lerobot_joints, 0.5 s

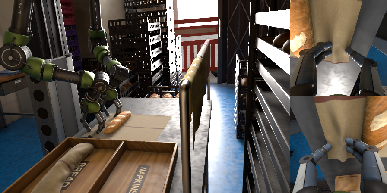R joints -27 -28 99 19 -106 28, 162 -140 17, 0 1 -100, 100 -4 0, 34, tips 0 -26 145, 12 25 146, -12 25 146. L joints -47 -20 95 27 -103 44, 166 58 17, 1 -1 -100, -100 3 -1, 33, tips 0 26 145, 12 -24 147, -12 -24 147. Torso joints 812. Base. Camera 717 -1063 470, -29 91 -29, 96 28 -8
{"right_j1.pos": -27.0, "right_j2.pos": -28.0, "right_j3.pos": 99.4, "right_j4.pos": 19.1, "right_j5.pos": -106.5, "right_j6.pos": 28.5, "right_grip.pos": 27, "right_thumb_x.pos": 0.0, "right_thumb_y.pos": -26.1, "right_thumb_z.pos": 145.3, "right_index_x.pos": 11.5, "right_index_y.pos": 25.0, "right_index_z.pos": 146.4, "right_middle_x.pos": -11.5, "right_middle_y.pos": 24.9, "right_middle_z.pos": 146.2, "left_j1.pos": -46.7, "left_j2.pos": -20.3, "left_j3.pos": 94.7, "left_j4.pos": 27.5, "left_j5.pos": -102.9, "left_j6.pos": 44.0, "left_grip.pos": 26, "left_thumb_x.pos": 0.0, "left_thumb_y.pos": 25.6, "left_thumb_z.pos": 145.2, "left_index_x.pos": 11.5, "left_index_y.pos": -24.0, "left_index_z.pos": 146.7, "left_middle_x.pos": -11.5, "left_middle_y.pos": -24.1, "left_middle_z.pos": 146.5, "t1.pos": 811.7, "forward.pos": 0.0, "left.pos": 0.0, "turn_left.pos": 0.0}

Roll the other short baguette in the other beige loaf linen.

{"right_j1.pos": -26.4, "right_j2.pos": -27.3, "right_j3.pos": 98.8, "right_j4.pos": 18.7, "right_j5.pos": -106.5, "right_j6.pos": 28.0, "right_grip.pos": 15, "right_thumb_x.pos": 0.0, "right_thumb_y.pos": -17.8, "right_thumb_z.pos": 143.2, "right_index_x.pos": 11.5, "right_index_y.pos": 17.5, "right_index_z.pos": 145.0, "right_middle_x.pos": -11.5, "right_middle_y.pos": 17.5, "right_middle_z.pos": 144.9, "left_j1.pos": -46.0, "left_j2.pos": -19.8, "left_j3.pos": 94.2, "left_j4.pos": 27.1, "left_j5.pos": -103.1, "left_j6.pos": 43.3, "left_grip.pos": 11, "left_thumb_x.pos": 0.0, "left_thumb_y.pos": 15.4, "left_thumb_z.pos": 143.6, "left_index_x.pos": 11.5, "left_index_y.pos": -16.4, "left_index_z.pos": 145.1, "left_middle_x.pos": -11.5, "left_middle_y.pos": -15.9, "left_middle_z.pos": 145.1, "t1.pos": 811.4, "forward.pos": 0.1, "left.pos": 0.0, "turn_left.pos": 0.0}
